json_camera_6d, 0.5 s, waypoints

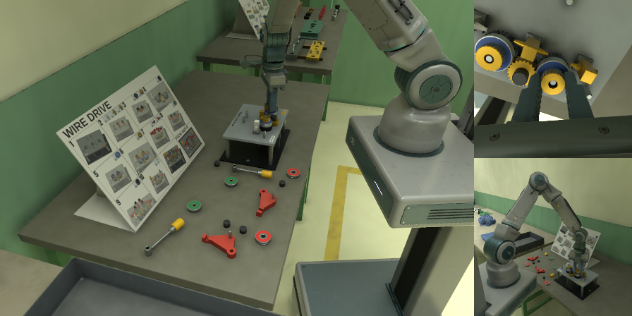R 110 -170 1158, 1 81 59, -18 -58 80, 24. Base. Camera 677, -1 -81 -58
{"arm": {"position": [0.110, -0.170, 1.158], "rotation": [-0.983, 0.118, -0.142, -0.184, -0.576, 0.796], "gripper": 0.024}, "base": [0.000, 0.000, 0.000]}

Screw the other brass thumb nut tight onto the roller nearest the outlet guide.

{"arm": {"position": [0.111, -0.167, 1.158], "rotation": [-0.802, -0.341, 0.490, 0.597, -0.478, 0.645], "gripper": 0.000}, "base": [0.000, 0.000, 0.000]}
